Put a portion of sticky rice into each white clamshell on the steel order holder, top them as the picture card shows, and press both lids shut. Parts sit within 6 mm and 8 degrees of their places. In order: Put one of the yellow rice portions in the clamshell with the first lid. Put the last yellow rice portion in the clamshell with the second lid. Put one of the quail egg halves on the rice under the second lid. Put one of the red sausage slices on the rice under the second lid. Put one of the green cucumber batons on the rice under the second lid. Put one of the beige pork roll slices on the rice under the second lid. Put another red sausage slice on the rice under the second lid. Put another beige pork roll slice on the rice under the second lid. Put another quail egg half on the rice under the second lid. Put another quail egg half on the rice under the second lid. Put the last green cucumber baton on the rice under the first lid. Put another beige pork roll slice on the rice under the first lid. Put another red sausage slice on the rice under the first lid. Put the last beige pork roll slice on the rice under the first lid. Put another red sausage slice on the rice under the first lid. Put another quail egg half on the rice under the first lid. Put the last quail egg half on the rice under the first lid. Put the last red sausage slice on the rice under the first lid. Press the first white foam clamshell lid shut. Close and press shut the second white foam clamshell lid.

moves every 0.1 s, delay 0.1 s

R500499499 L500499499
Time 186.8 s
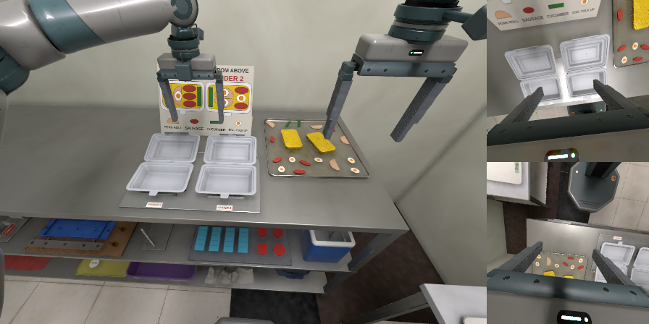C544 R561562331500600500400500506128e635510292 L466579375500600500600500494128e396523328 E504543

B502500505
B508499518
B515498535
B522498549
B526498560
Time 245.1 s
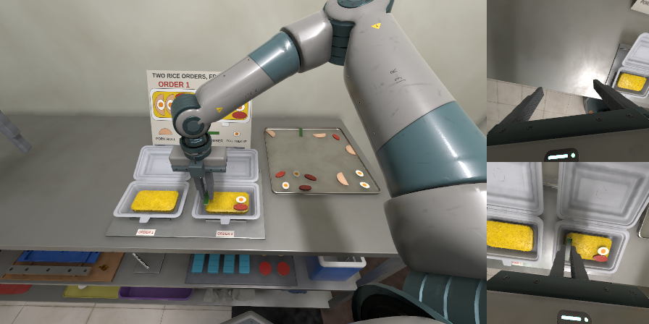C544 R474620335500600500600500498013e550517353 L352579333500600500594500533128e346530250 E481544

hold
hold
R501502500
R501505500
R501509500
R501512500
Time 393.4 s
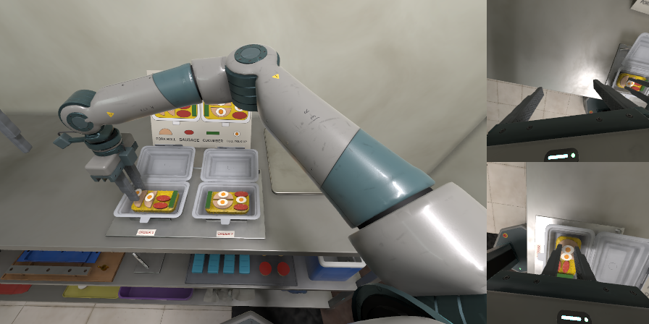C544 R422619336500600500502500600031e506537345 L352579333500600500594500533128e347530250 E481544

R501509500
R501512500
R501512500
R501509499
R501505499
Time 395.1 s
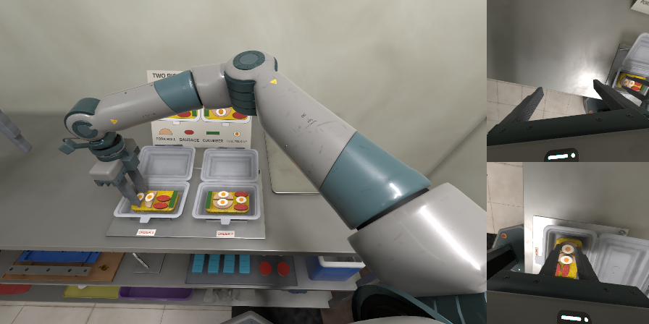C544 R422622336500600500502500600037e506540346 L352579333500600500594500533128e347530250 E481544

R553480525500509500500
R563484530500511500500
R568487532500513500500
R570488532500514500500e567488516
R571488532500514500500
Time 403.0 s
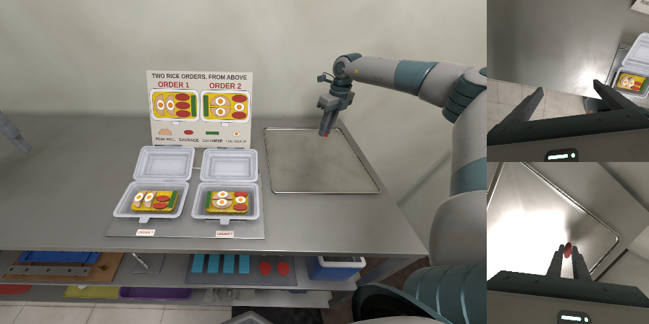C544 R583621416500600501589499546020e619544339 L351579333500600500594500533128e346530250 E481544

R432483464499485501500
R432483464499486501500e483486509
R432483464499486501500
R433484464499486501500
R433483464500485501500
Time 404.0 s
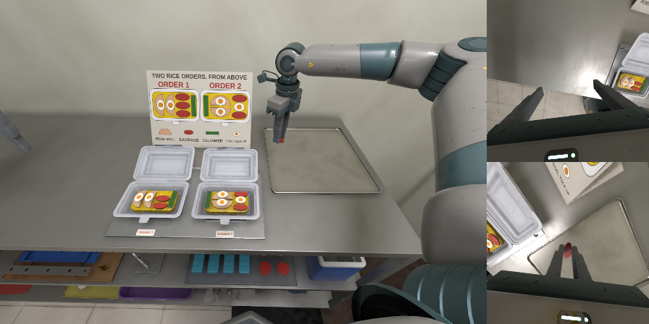C544 R530609389500600501564499577020e603534346 L351579333500600500594500533128e346530250 E481544

R432494464500485501500
R432497464500485501500
R432500464500485500500
R433503464500486500500
R433506464499486500500e438500513
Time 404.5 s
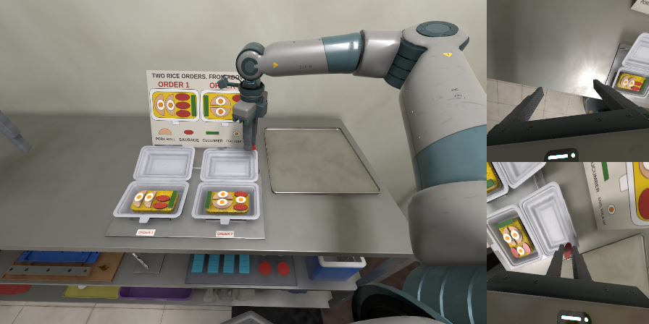C544 R500607374500600501545499589020e580529354 L351579333500600500594500533128e346530250 E481544

R433509464499486501500e438500510
R433510464500485501500
R433511464500485501500
R433511465500486501500
R433511465500486501500
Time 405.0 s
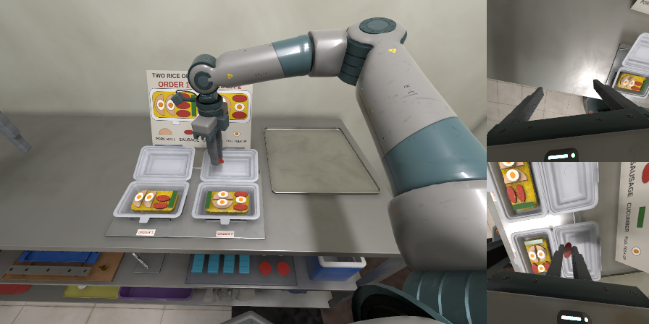C544 R476610362501600500529500596020e560529356 L352579333500600500594500533128e346530250 E481544

R433512465500486501500
R434511465500485501500
R434513464500486501500
R437513466500487501500e434512486
R454514475500490501500
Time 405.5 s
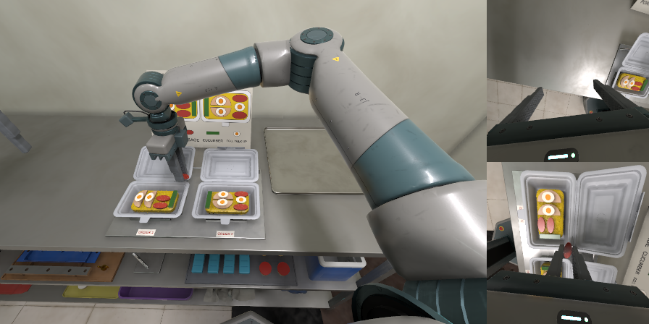C544 R450615348501600500510500600020e534533355 L352579333500600500594500533128e346530250 E481544

R474514485
R491510494
hold
hold
hold
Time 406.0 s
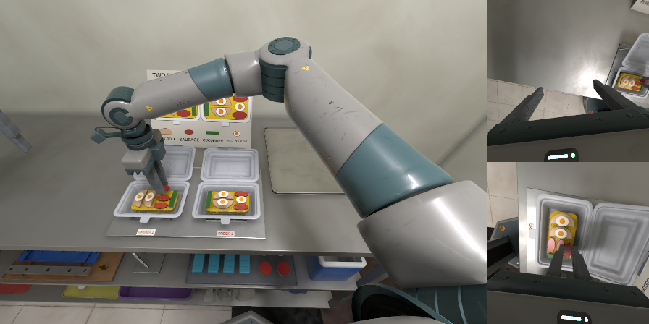C544 R438620342500600500501500600020e522536352 L352579333500600500594500533128e347530250 E481544

hold
hold
hold
R503500500
hold
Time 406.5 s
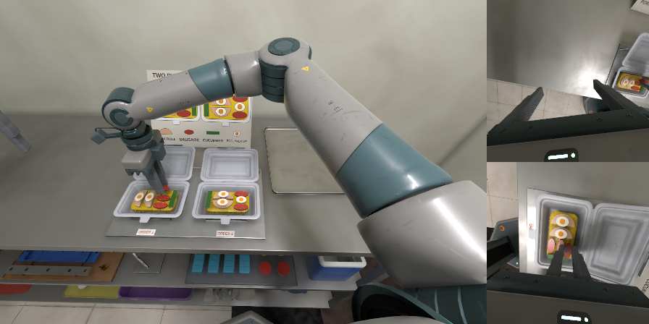C544 R438620342500600500501500600020e522536352 L352579333500600500594500533128e347530250 E481544

hold
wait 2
R501499500499500500500
R501500500497500500500
R501502500493500500500
R501504500490500500500
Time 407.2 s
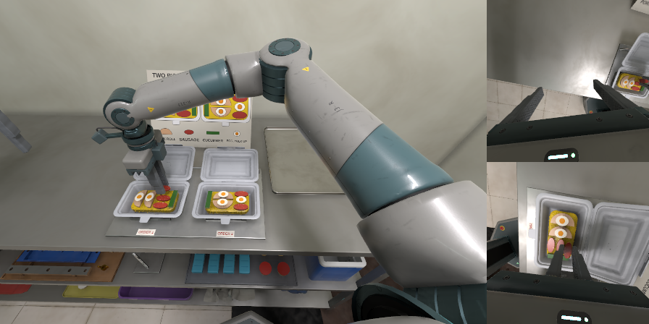C544 R439620342500600499501501600020e522537352 L352579333500600500594500533128e347530250 E481544

R501506500488500501500
R501507499489500501500
R501508499492500501500
R501508498
R501505499498500500500
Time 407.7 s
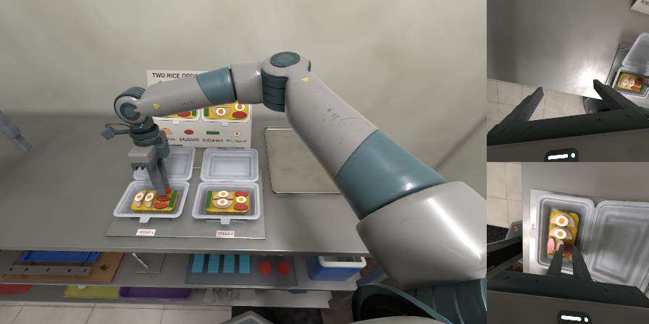C544 R438623342500599485501515599020e523543354 L352579333500600500594500533128e346530250 E481544

R501503499
hold
hold
hold
R501499499500500500506
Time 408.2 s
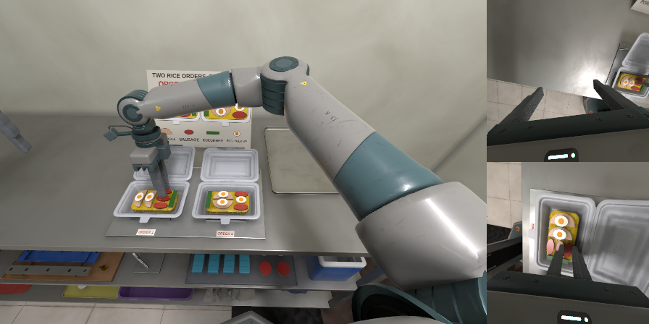C544 R438624342500599483501517599020e523545354 L352579333500600500594500533128e346530250 E481544

hold
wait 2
R502498499
R502492499
R501485500501499500500
R501477501503494501500
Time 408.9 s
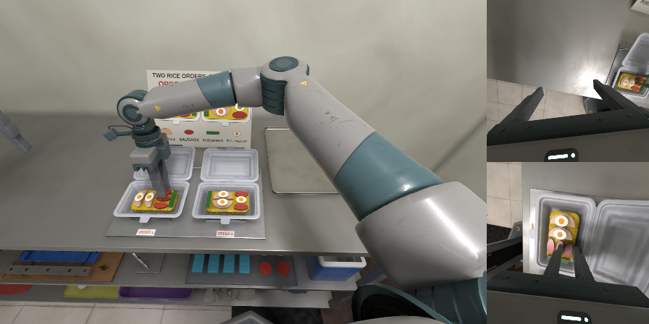C544 R439624342500599483501517599026e523544354 L352579333500600500594500533128e347530250 E481544

R501472503505488502500
R503469508506483504500
R504469515507479505500
R505474524508477506500
R506479531508476506500
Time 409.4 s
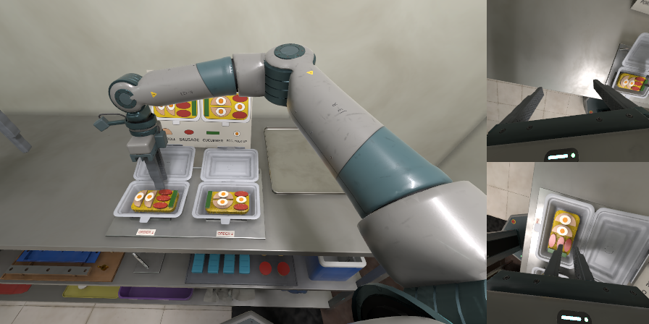C544 R439614344499599489485511598026e525538354 L352579333500600500594500533128e347530250 E481544

R507485535508476506500
R507490537507476507500
R507493538507476507500
R507494539506477508500
R506494539506477509500
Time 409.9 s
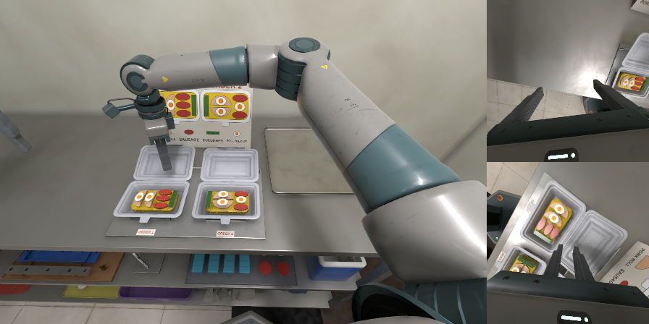C544 R441608358492600498454498589026e531537355 L352579333500600500594500533128e346530250 E481544

R506494539505477509500
R507494538505476509500
R506494538504476510500
R507494538503476510500
R507494538503477510500
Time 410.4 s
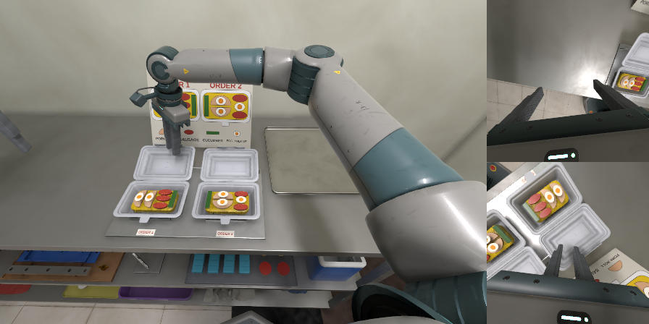C544 R442606373480598499429486569026e540541357 L352579333500600500594500533128e346530250 E481544

R507494538502477511500
R506495537502477511500
R504498536501476511500
R502504534500476511500
R497514525499476510500
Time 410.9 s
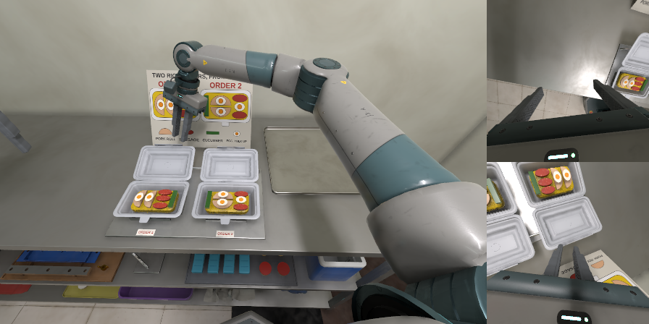C544 R444604388468594493414474543026e544547359 L352579333500600500594500533128e346530250 E481544

R491525513499477510500
R485533499499479509500
R482540490499482508500
R476545482499488506500
R474548479
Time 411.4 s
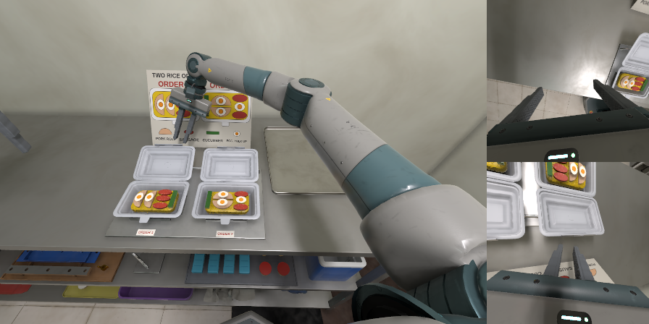C544 R440614393460589480409463516026e538558358 L352579333500600500594500533128e346530250 E481544

R479541482
R488530489
R496517494
hold
hold
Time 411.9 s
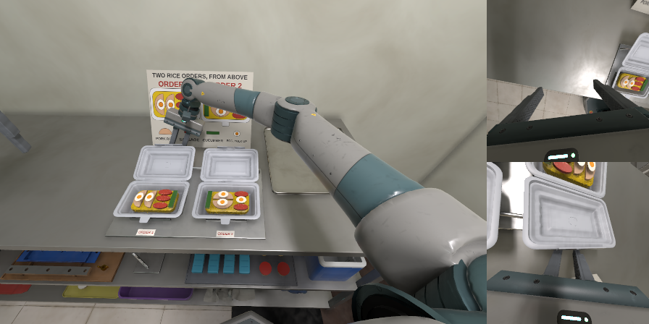C544 R433629388459588477409461512026e533568356 L352579333500600500594500533128e346530250 E481544

hold
hold
R501497497500500500474
R502493495e498494501
R502485493
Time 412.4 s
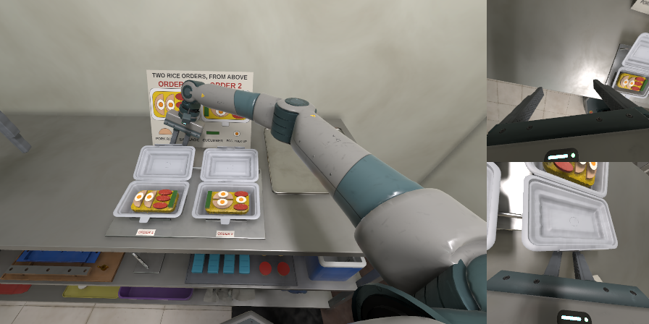C544 R433630387459588477409461512012e533568356 L352579333500600500594500533128e346530250 E481544

R502476491
R501466488
R501457485
R501451479
R501448473
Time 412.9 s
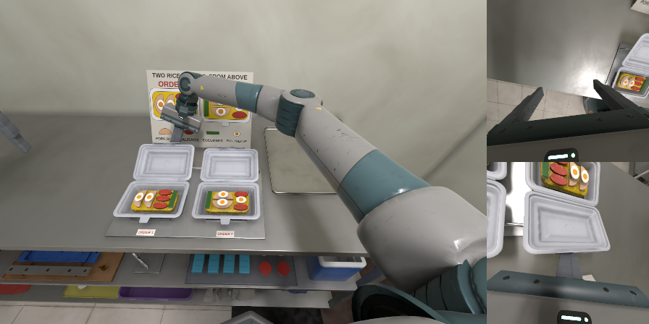C544 R433621384459588477409461512000e536562358 L352579333500600500594500533128e346530250 E481544

R501450465
R501454458
R501462451
R501470446
R501480442
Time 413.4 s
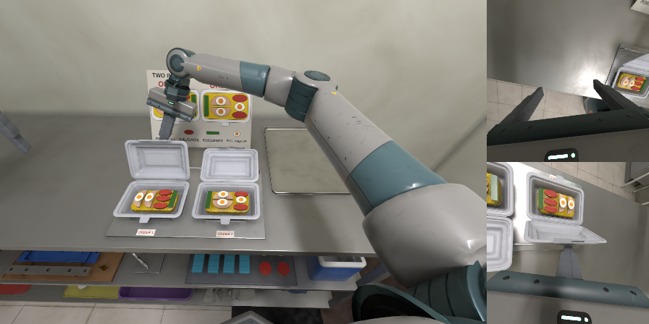C544 R433602371459588478409460512000e541552359 L352579333500600500594500533128e346530250 E481544

R501490440
R501501439e505495500
R501510440e503501501
R501520445e500507501 Le501501503
R501527451
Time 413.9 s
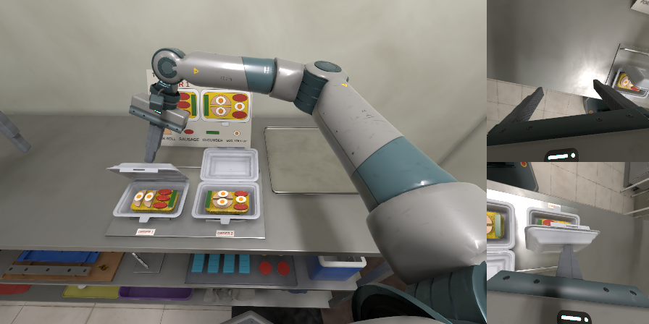C544 R432600346459588478409461512000e545549359 L352579333500600500594500533128e346529250 E481544

R501532461
R501530471
R501526480
R502522486
R501516491
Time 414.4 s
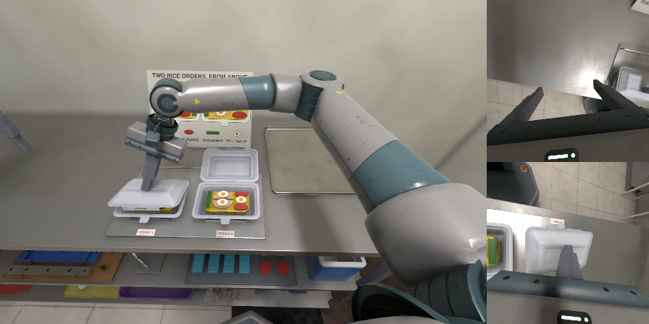C544 R432610333459588477409461512000e545554359 L352579333500600500594500533128e346530250 E481544

R501512495
R501508497
hold
hold
hold
R501495499
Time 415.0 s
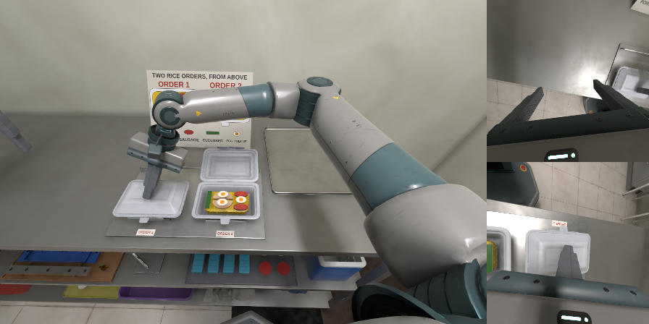C544 R432615331459588477409460512000e544557359 L352579333500600500594500533128e346530250 E481544

R503488500
R510478508500499498500
R520471520500499496500
R531474534500498494500
R540481545500498492500
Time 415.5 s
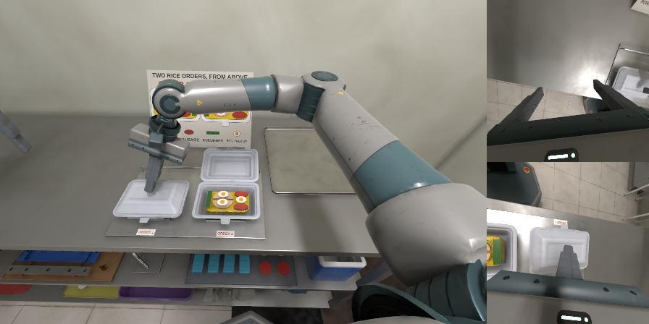C544 R437608336462590477408463511000e547552360 L352579333500600500594500533128e346530250 E481544

R546489551500498491500e522490501
R549492554500498491500e523489500
R549493554500498491500
R550494555500497491500
R550494555500497491500
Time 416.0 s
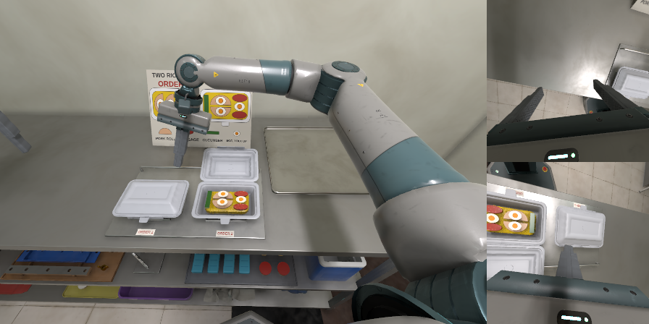C544 R453604355472593476404473508000e555548360 L352578333500600500594500533128e346529250 E481544

R550494556500497491500
R550494555500498491500
R550494555500498491500
R550494555500498491500
R550497554500498490500e493491499
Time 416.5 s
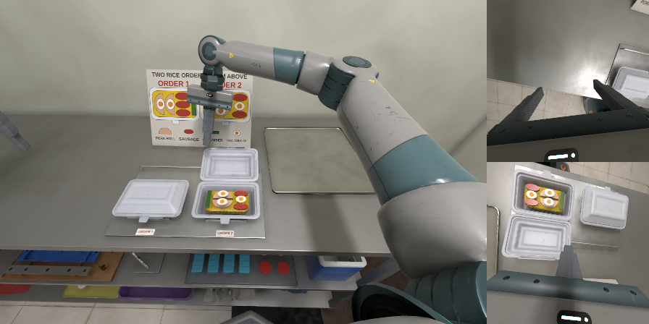C544 R472602377484595474401485505000e560546359 L352578333500600500594500533128e346529250 E481544

R548508548501498490500
R543523538501497490500
R532541518501498492500
R520555499501498493500
R510561485
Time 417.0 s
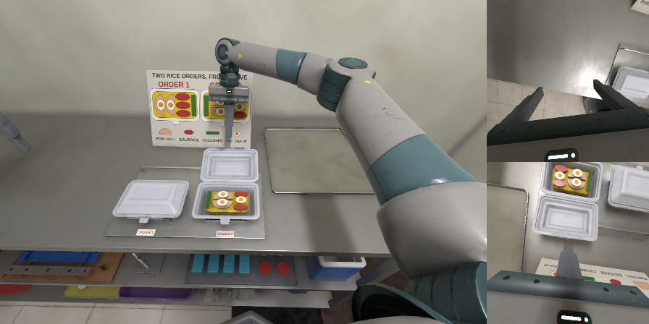C544 R488610393496596474400497502000e559546359 L352579333500600500594500533128e346530250 E481544

R504558478
R501547482
R501533489
R501519495
hold
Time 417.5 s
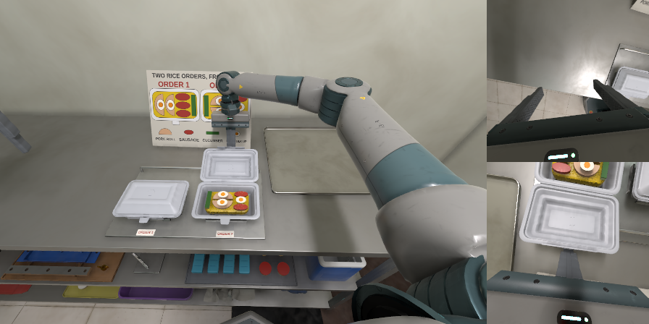C544 R489630387499597474400500501000e562557360 L352579333500600500594500533128e346530250 E481544

hold
hold
hold
R501497497
R501493495
R501485493
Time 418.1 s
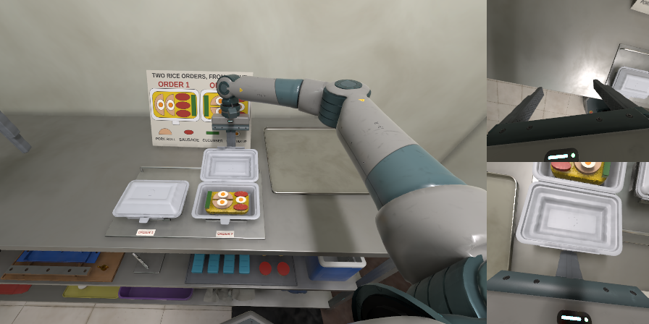C544 R489631387499597474400500501000e562558360 L352579333500600500594500533128e346530250 E481544

R501477491
R501466488
R501458484
R500451478e505474499
R501448473e507471498
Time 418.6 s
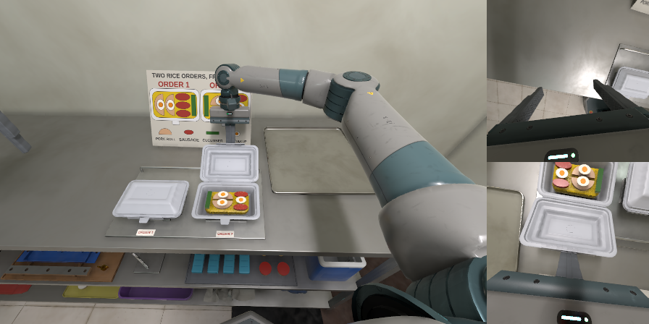C544 R489620382499597475400500501000e565554359 L352579333500600500594500533128e346530250 E481544

R501450465
R501455459
R501462451
R500470446
R500480442
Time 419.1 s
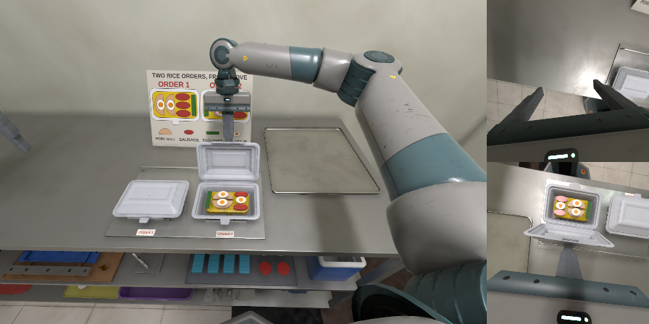C544 R489602368499597475400500501000e570543358 L352579333500600500594500533128e346530250 E481544

R500490440e507493498
R501501439e505498499
R500511440e502503500
R500521444e501509501
R500529451
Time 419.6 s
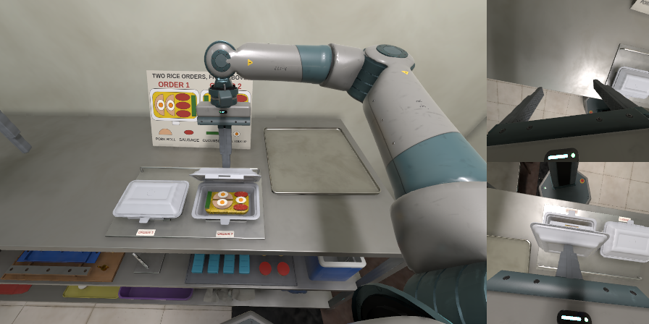C544 R488601345499597476400500501000e573540357 L352579333500600500594500533128e346530250 E481544

R501532461
R501531470
R501526480
R500521486
R501516492
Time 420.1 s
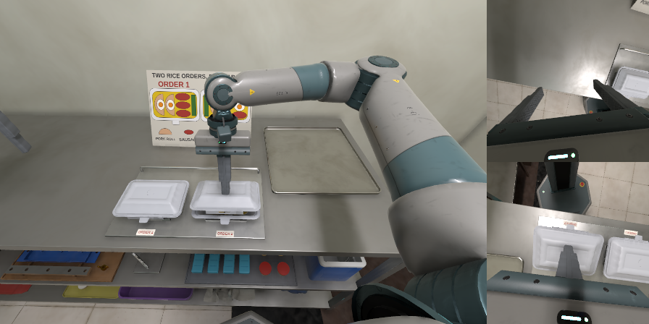C544 R488612332499597475400500501000e573545358 L352579333500600500594500533128e346530250 E481544

R501513495
hold
R501504498
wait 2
R501498498
R501492498
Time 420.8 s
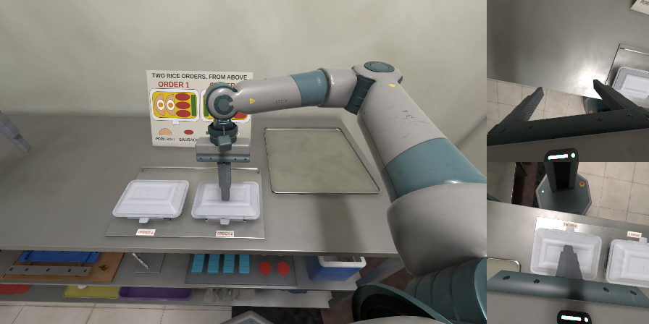C544 R488616331499597475400499501000e573548359 L351579333500600500594500533128e346530250 E481544

R501483498
R501476499e500486499
R501479499e499487499
hold
hold
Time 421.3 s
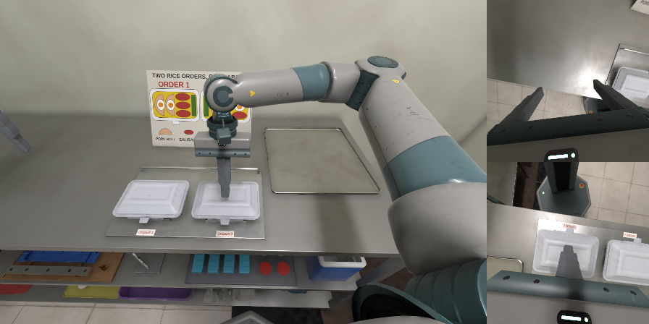C544 R488611330499597475400500501000e573545358 L352579333500600500594500533128e346530250 E481544

R501498500
hold
hold
R501493499500500500540
R502486499501500500540
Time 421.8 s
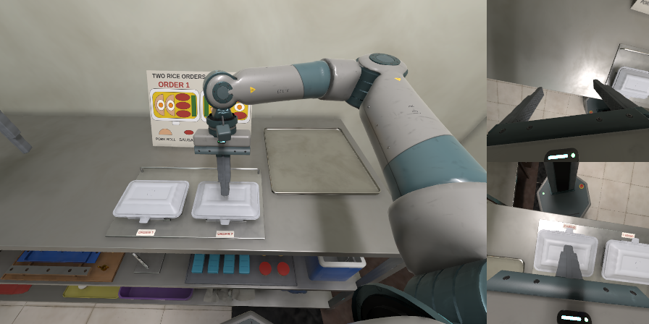C544 R488609330499597474400500501000e573544358 L352579333500600500594500533128e346530250 E481544

R507474500504500500540
R515464501508500500540
R529458502512500500540
R542458503514500499500e536465485
R550463503515500499500e544468482
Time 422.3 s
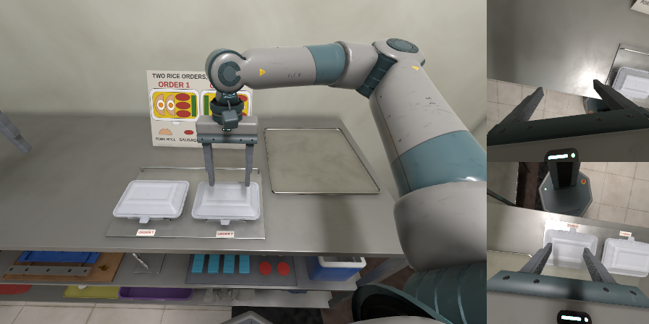C544 R495596331499599485400499501080e579534355 L352579333500600500594500533128e346530250 E481544

R551469502514500499500
R542477502511500499500
R531485501508500499500
R518491501
R509495500
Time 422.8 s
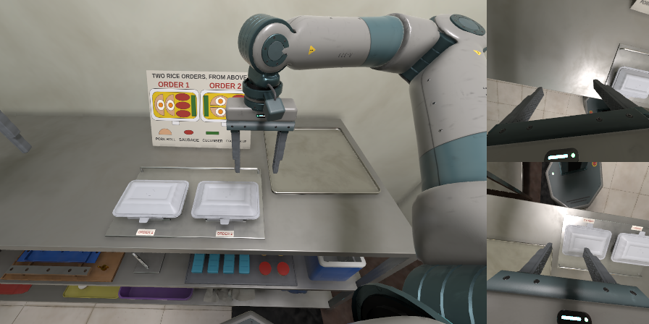C544 R509588332500600499400500501080e591527350 L351579334500600500594500533128e346530250 E481544

hold
R502499499500500500500
hold
hold
hold
hold
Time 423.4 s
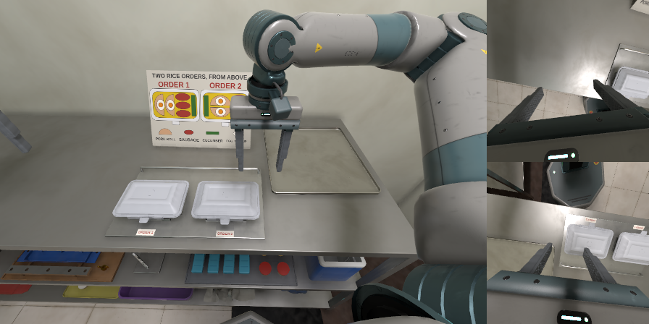C544 R511587333500600500400500501080e593527349 L351579333500600500594500533128e346530250 E481544

hold
hold
hold
hold
hold
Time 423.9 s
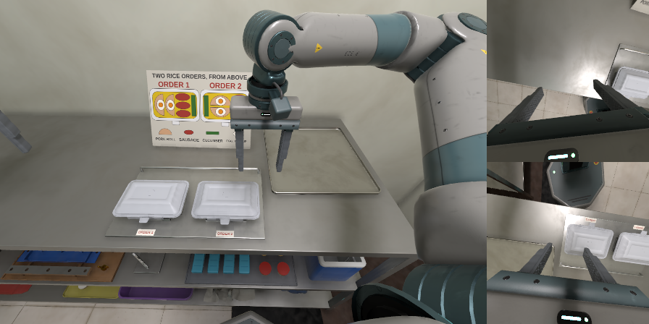C544 R511587333500600500400500501080e593527349 L351579333500600500594500533128e346530250 E481544

hold
hold
hold
hold
hold
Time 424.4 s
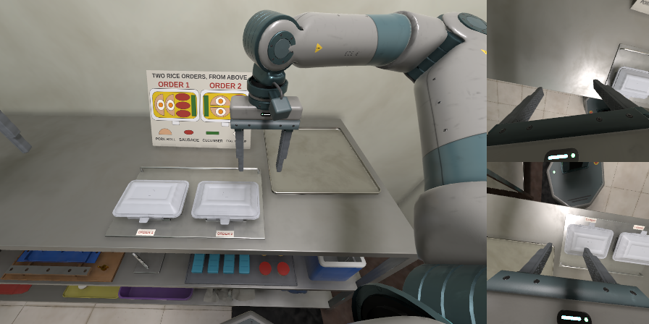C544 R511587333500600500400500501080e593527349 L351579333500600500594500533128e346530250 E481544

done
